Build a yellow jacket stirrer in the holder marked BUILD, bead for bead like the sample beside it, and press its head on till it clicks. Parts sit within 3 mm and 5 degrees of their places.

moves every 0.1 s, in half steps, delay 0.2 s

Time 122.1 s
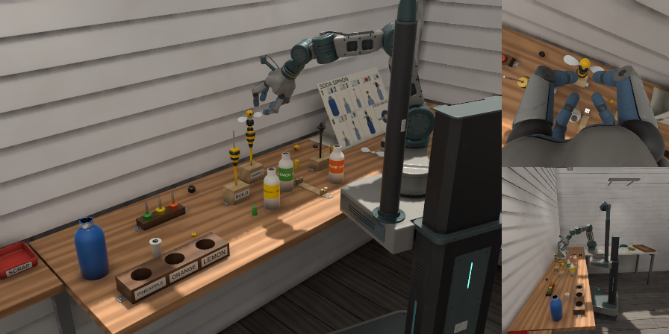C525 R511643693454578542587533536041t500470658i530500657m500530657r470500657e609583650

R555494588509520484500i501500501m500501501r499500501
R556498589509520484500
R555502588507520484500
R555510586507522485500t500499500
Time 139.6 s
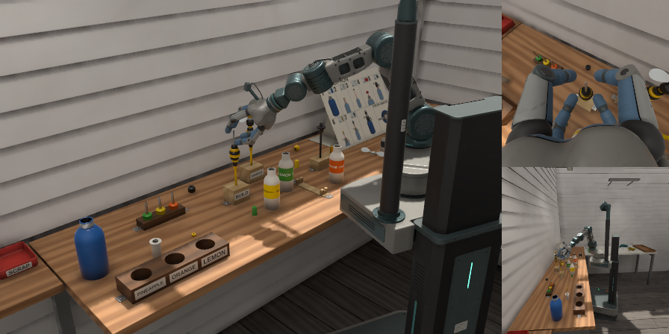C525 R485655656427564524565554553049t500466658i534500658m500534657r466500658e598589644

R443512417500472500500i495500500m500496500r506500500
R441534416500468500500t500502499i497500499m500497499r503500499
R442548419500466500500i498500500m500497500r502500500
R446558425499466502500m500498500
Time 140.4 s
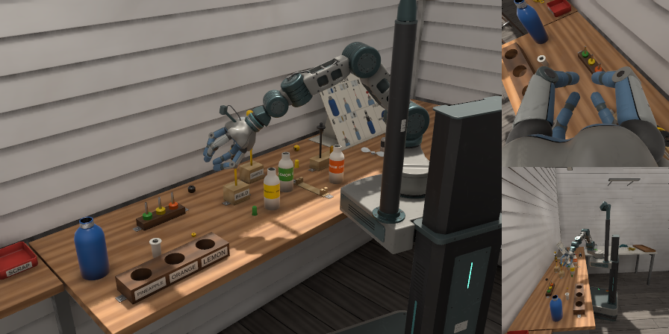C525 R464668623424565490536554576037t500472657i528500658m500528657r472500658e580596641

R452576437497468501500
R452578437497470501500
R456578441499472502500
R466574454499476502500
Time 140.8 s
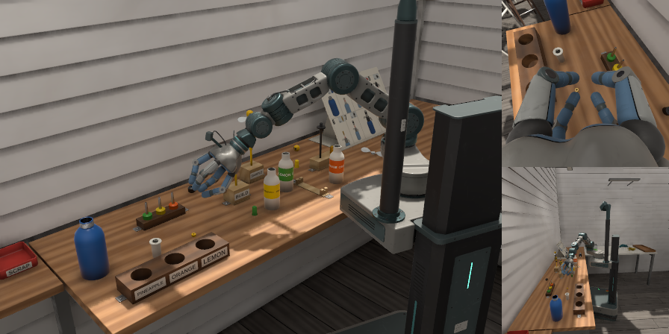C525 R454684608429565472517554583037t500472658i528500658m500528657r472500658e565607641

R477566468499482502500
R489556486
R497544497500496500500
R502524501
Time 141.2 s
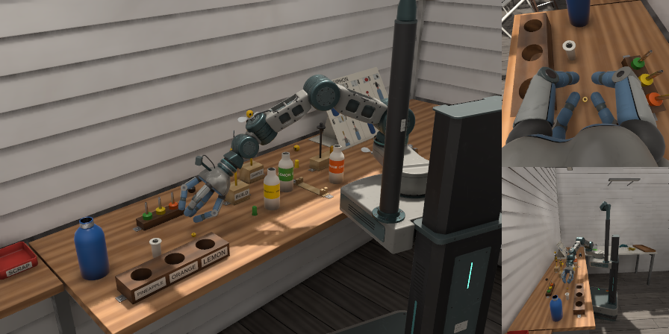C525 R448699599434565461503554584037t500472658i528500658m500528657r472500658e551620639

hold
hold
R501512503
R503526503
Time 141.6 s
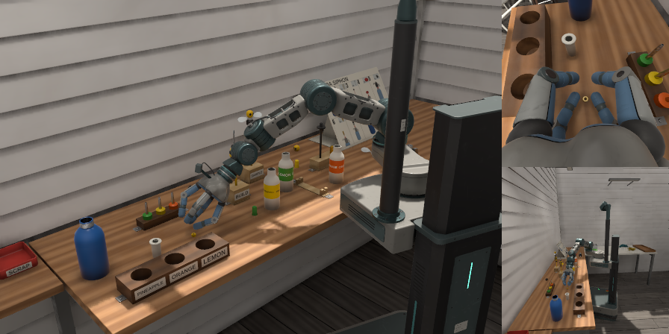C525 R448704599435565461503554584037t500472658i528500658m500528657r472500658e549623639

R501532503
R500528500
R500524500
R500520500
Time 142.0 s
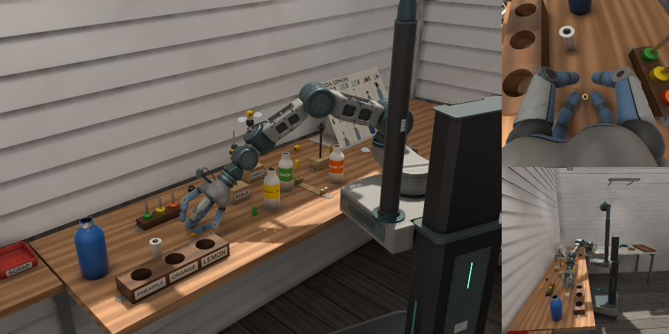C525 R448709599435565461503554584037t500472658i528500658m500528657r472500658e548625639

R502514501
R502508501t500506500i495500500m500495500r505500500
R502504501
R502504501t500506500i495500500m500495500r505500500
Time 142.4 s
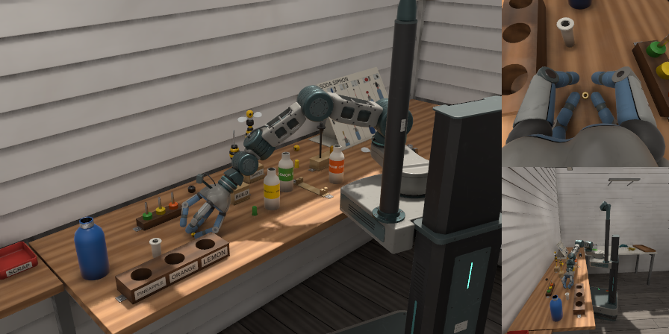C525 R448713599435565461503554584037t500472658i528500658m500528657r472500658e546628639

R503504503t500504500i495500500m500495500r505500500
R503504503t500502499i498500499m500499499r502500499
R502504501t500504498i495500498m500496498r504500498
Rm500497499
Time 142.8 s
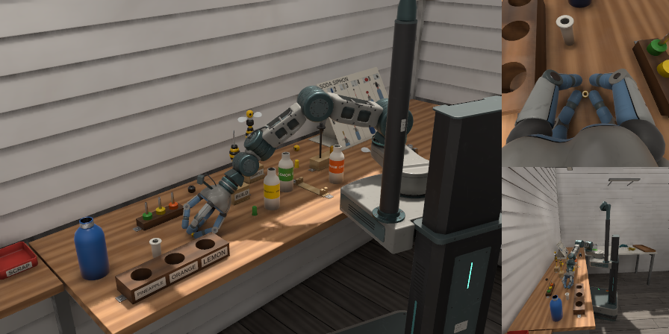C525 R448714599435565461503554584024t500479658i522500658m500522657r479500657e546628639

Rr503500499
Rt500501500
R500496500
R500492500
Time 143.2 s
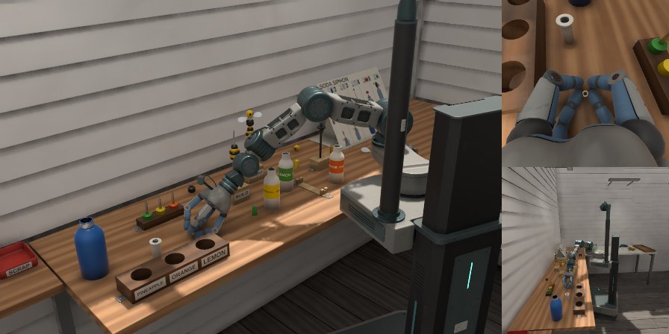C525 R449714599435565461503554584019t500482656i518500656m500520657r480500656e546628639

R500480500
R502470501
R502460501e514480502
R500454500e516480503
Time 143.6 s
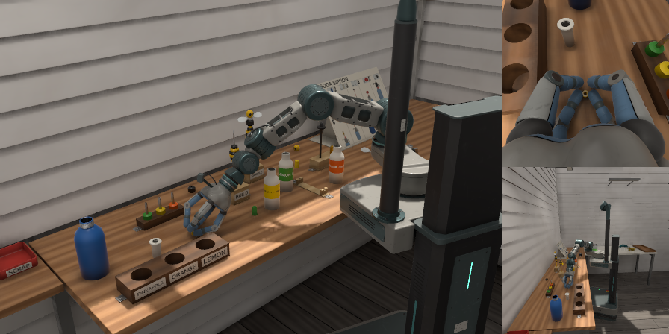C525 R449711599435565461503554584019t500483656i518500656m500521657r480500657e547627639

R500468500
R500488500
hold
hold
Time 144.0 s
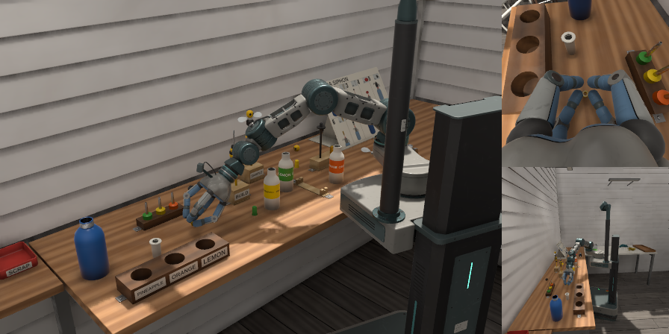C525 R449704600435565461503554584019t500483656i518500656m500521657r480500657e550623640

hold
R505472509499504502500
R511442520499508502500
R521422536500514500500
R530422551501518498500
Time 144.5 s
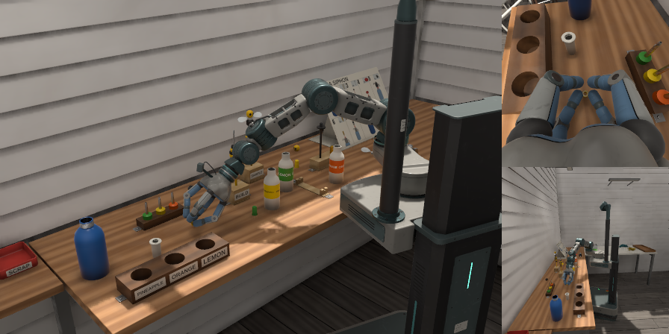C525 R449702600434564461503554584019t500483656i518500656m500521657r480500657e551622640

R533422559501522498500
R534422561500524500500
R534422561500526500500
R534422561500526500500
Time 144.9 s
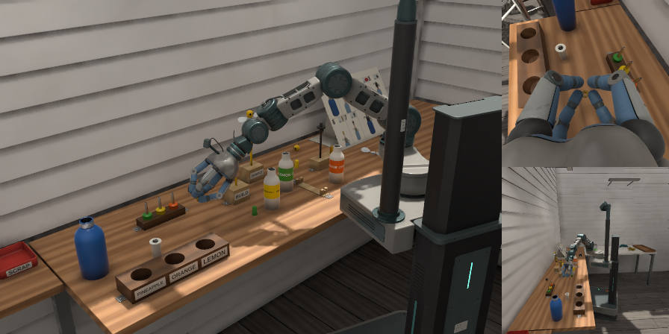C525 R454685610429564470514554583019t500483656i518500656m500521657r480500657e562609642

R536422560501528498500
R536424562501528498500e565464503
R535426564500528500500
R535426564500528500500
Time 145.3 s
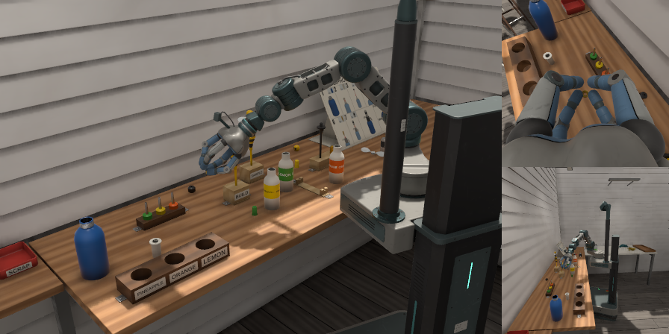C525 R462669624425564484530554579019t500483656i518500656m500521657r480500657e576598644

R537428565501526498500
R538432567501524498500
R538438572500522500500
R537446569500520500500
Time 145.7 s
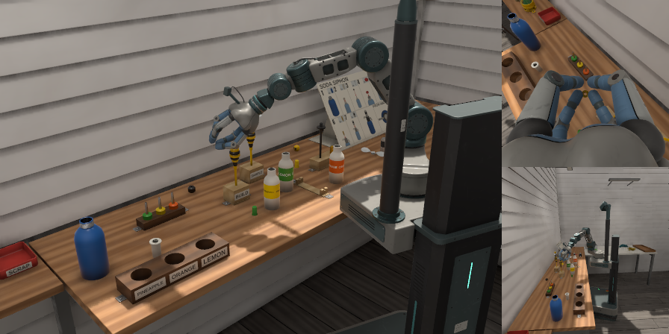C525 R470653638423564499545554571019t500483656i518500656m500521657r480500657e589592645

R533472563500516500500
R529500553500510500500
R520516542500506500500
R515518529
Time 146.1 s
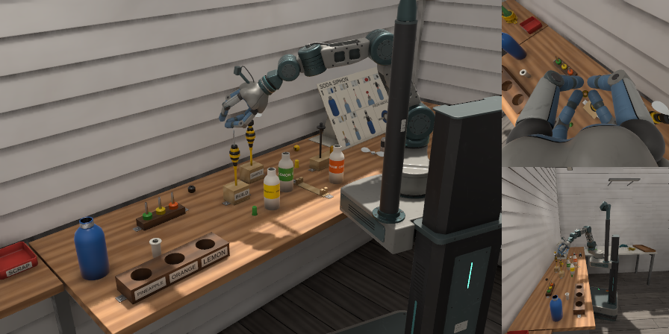C525 R478642652424564510554554564019t500483656i518500656m500521657r480500657e598587647

R509512515
hold
hold
hold
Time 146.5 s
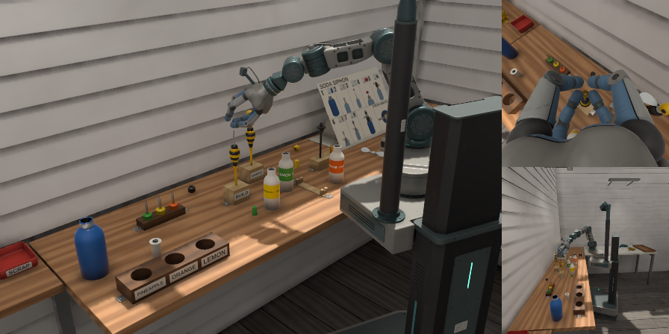C525 R481645659424564512556555563019t500483656i518500656m500521657r480500657e601587648

R500500500
hold
R500506500
R501510498
R501512498
R500508500
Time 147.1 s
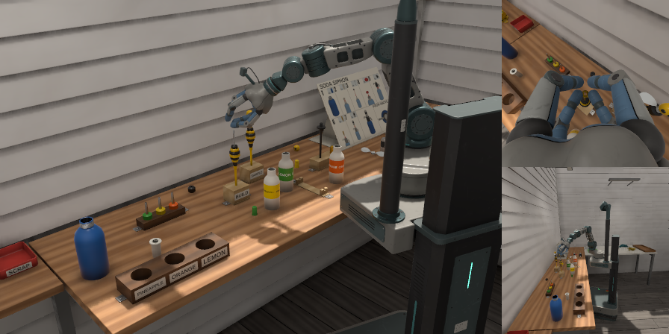C525 R481646659424564512556554563019t500483656i518500656m500521657r480500657e601587648

R500508500
R500508500
R500510500
R500514500
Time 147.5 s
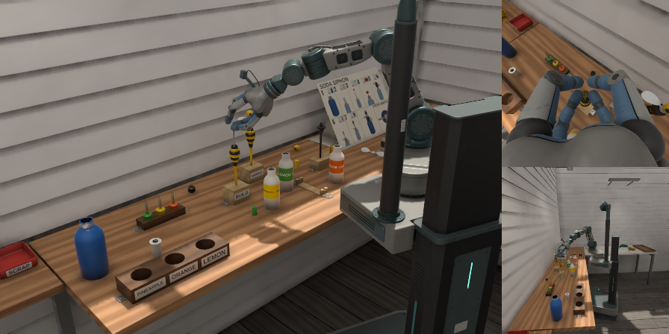C525 R481648659424564512556554563019t500483656i518500656m500521657r480500657e600587648

R500522500
R500528500
R500536500
R500538500
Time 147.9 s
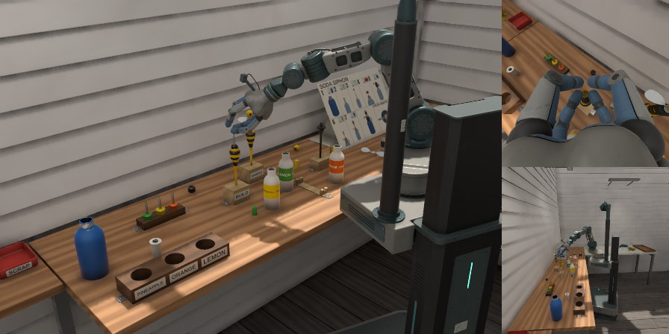C525 R481651659424564512556554562019t500483656i518500656m500521657r480500657e599588648

R501534498
R501526498
R500516500
R500508500
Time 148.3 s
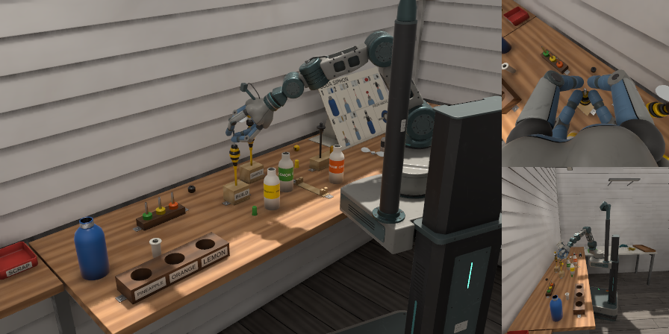C525 R481659659424564512556554563019t500483656i518500656m500521657r480500657e597590648

R500504500
hold
hold
hold
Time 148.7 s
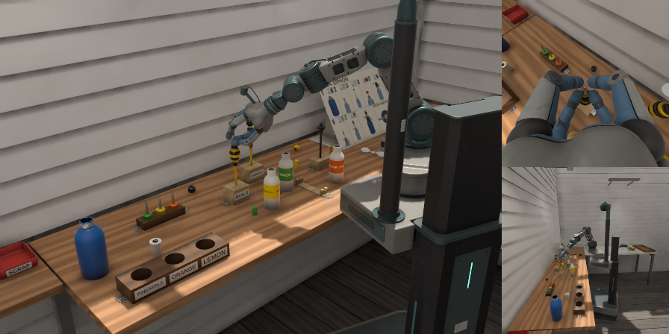C525 R481661659424564512556554563019t500483656i518500656m500521657r480500657e596590648

R497496501
R496494500t500499500i501500500m500499499r501500499
R496494500t500494501i505500501m500503500r497500500
Rt500490501i509500502m500506501r493500501
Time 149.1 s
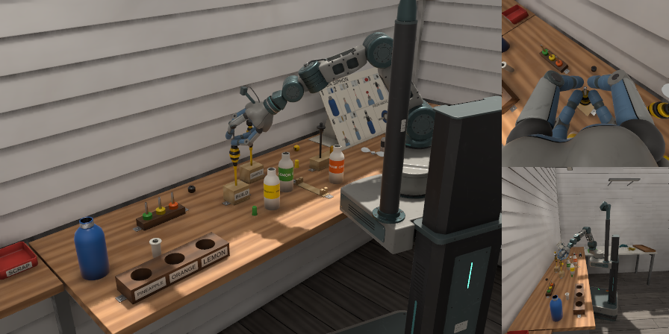C525 R481661659424564512556554563019t500483656i518500656m500521657r480500657e596590648

Rt500491501i509500502m500507501r492500501
Ri506500501
Rm500503500
Rt500499500r499500500
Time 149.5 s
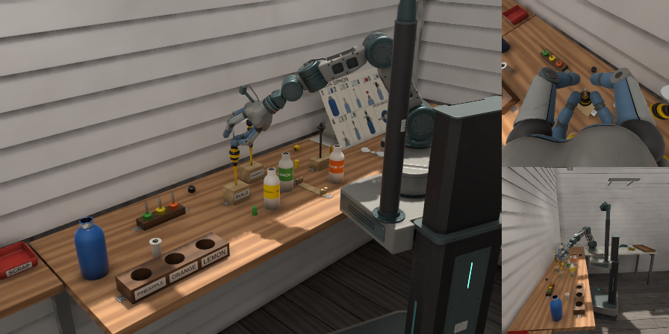C525 R480660659424564512556554563034t500473657i526500657m500526658r474500657e596590648

R507496499
R530476496
R545458483501504498500
R529462451501516498500
R495478423500530500500t500493500i507500500m500507500r493500500e482506452
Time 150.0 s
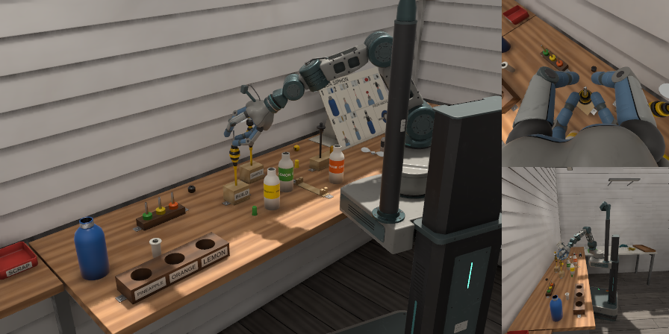C525 R483658659424564512556554563037t500472657i528500658m500528658r472500657e599589648

R463498417500536500500t500492500i509500500m500508500r492500500
R447516432501540498500
R431532462501540498500i504500500
R425544486502540501500
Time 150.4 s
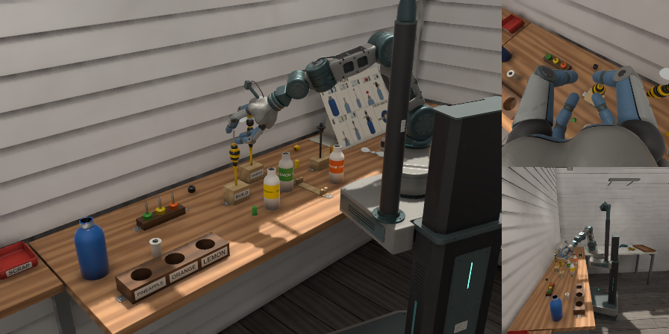C525 R484653646428564525566554552047t500467657i532500658m500533658r468500658e597589640

R425548506502540501500
R425552516502540501500
R420558527502538501500
R417562537502532501500
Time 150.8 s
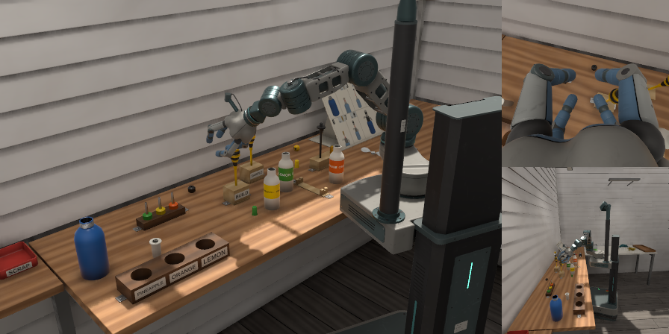C525 R469661643439565545579554530053t500464657i536500658m500536658r464500658e572601629

R423562549501520503500
R430564558
R441562572
R450562581
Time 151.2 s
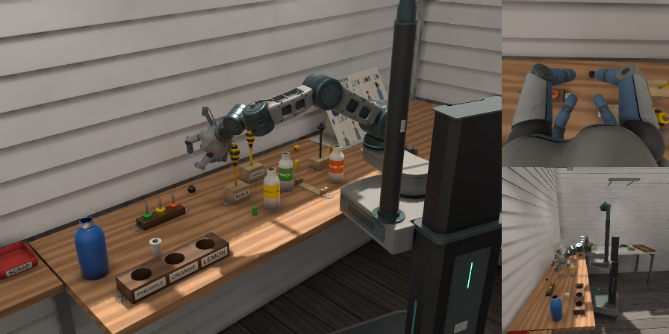C525 R452674650450565558584553512053t500464657i536500658m500536658r464500658e547615623

R462562588
R473560589
R483560576
R490558552
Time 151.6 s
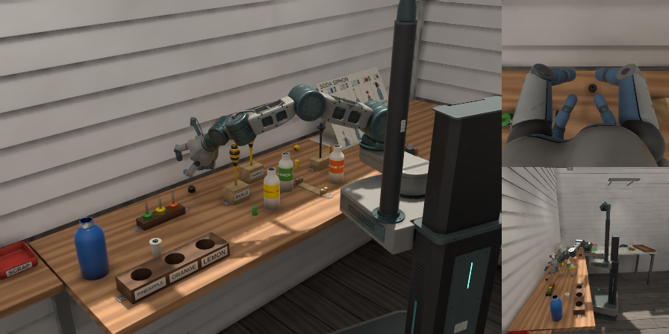C525 R441687667451565558584554511053t500464657i536500658m500536658r464500658e538625630

R493554525
R499544508
R500526500
hold
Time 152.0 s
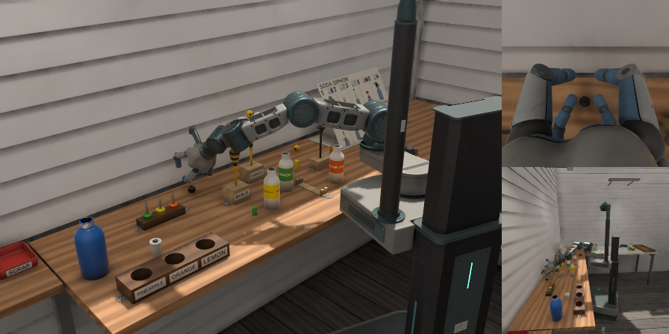C525 R439699678450564558583554512053t500464657i536500658m500536658r464500658e535632637

hold
R502500501
R502512501
R501524498
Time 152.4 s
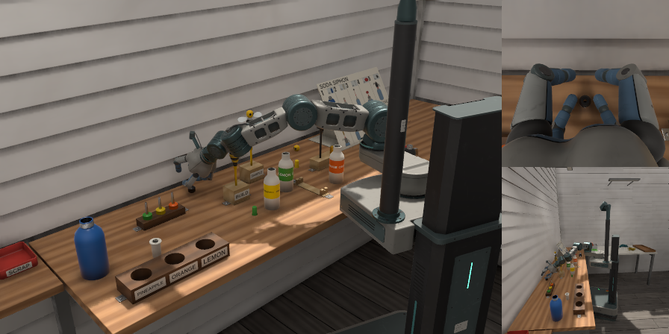C525 R439703678450564558583554512053t500464657i536500658m500536658r464500658e534634637

R501530498
R500528500
R502524501
R500518500
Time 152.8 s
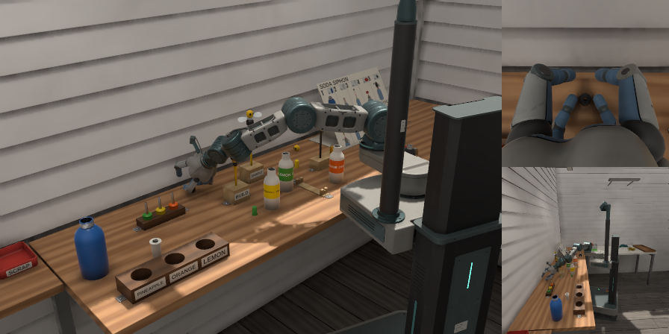C525 R439708678450564558583554512053t500464657i536500658m500536658r464500658e534636637

R501514498
R500508500t500505500i494500500m500495500r505500500
R501504498
R501504498t500505500m500495500r505500500
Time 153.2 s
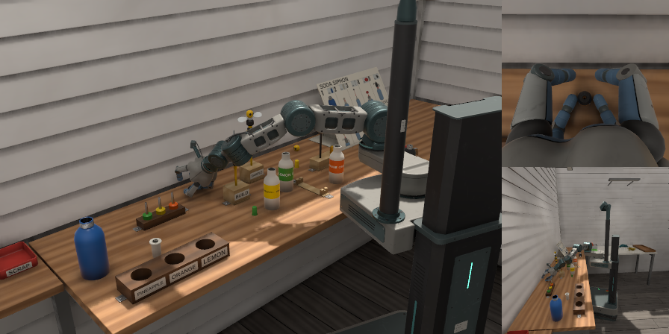C525 R439711678450564558583554512053t500464657i536500658m500536658r464500658e533639637

R503504497t500505500i494500500m500495500r505500500
R503504497t500502500i498500500m500498500r502500500
Rt500503499i495500498m500495498r505500498
Rt500504497i492500496m500491496r509500496
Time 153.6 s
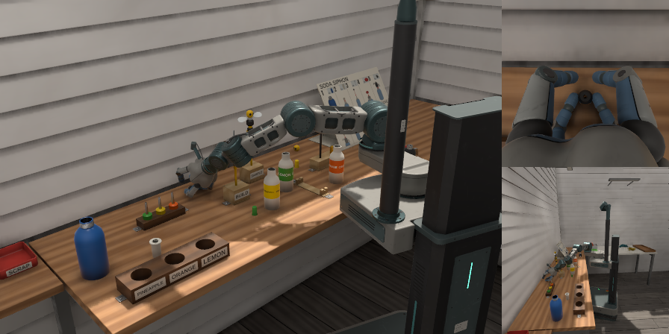C525 R439712678450564558583554512041t500471658i529500658m500530658r470500658e533639636

R500502500t500504498
R500500500
R500496500
R500490500i499500500
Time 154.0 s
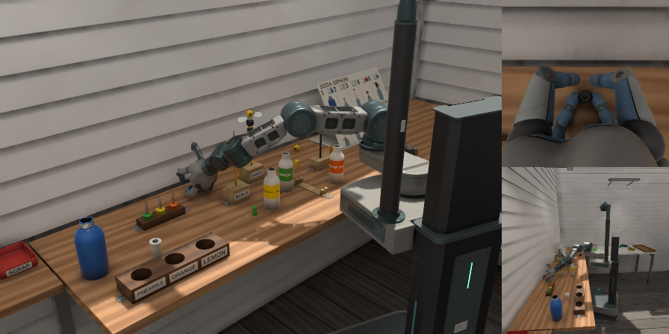C525 R439713678450564558583554512035t500475655i522500654m500529657r472500656e533639636

R500480500
R500470500
R500460500
R502456501e508478501
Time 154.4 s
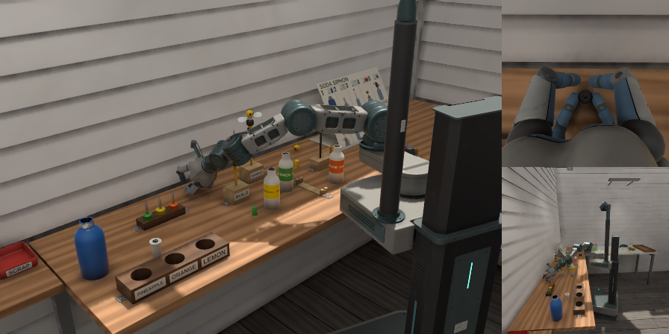C525 R439710678450564558583554512034t500475655i521500654m500529657r472500656e533638636

R502468501e510490502
Re506498501
hold
hold
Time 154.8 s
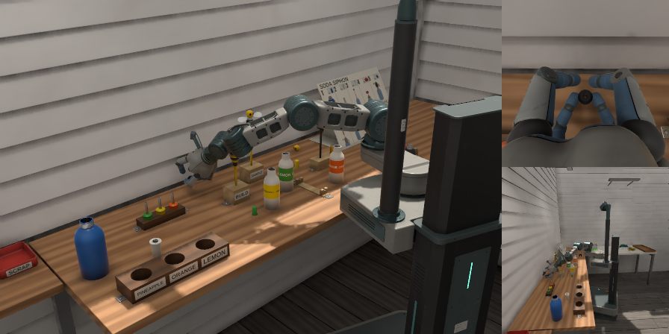C525 R440702678450564558583554512034t500475655i521500654m500529657r472500656e535634637

hold
hold
hold
hold
R501468487500498500500
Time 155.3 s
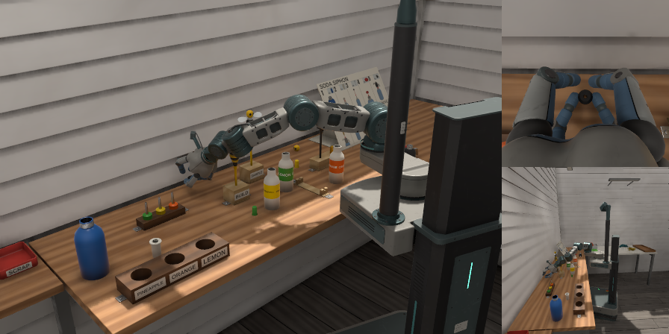C525 R439703678450564558583554512034t500475655i521500654m500529657r472500656e535634637

R501438474500494500500
R503420451500490500500
R504420434500486500500
R506418424501484498500
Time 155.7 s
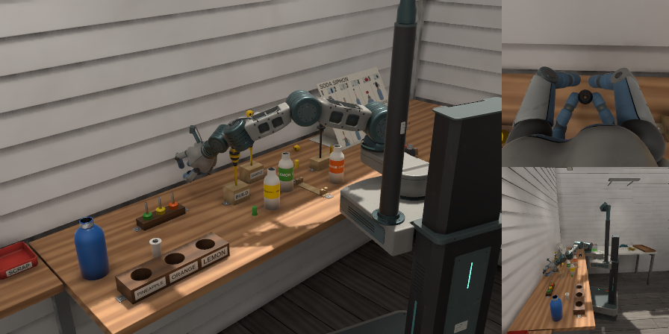C525 R440694674448564556583554514034t500475655i521500654m500529657r472500656e537630636

R513416427501482498500
R523412436500482500500
R534410445498482499500
R543408454498480499500
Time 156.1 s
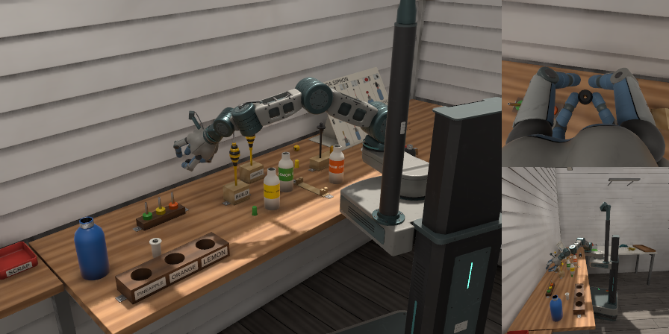C525 R441676658441564550580554525034t500475655i521500654m500529657r472500656e544619631

R550408463500480500500
R558408474500480500500
R565410483498480499500
R570418505498482499500
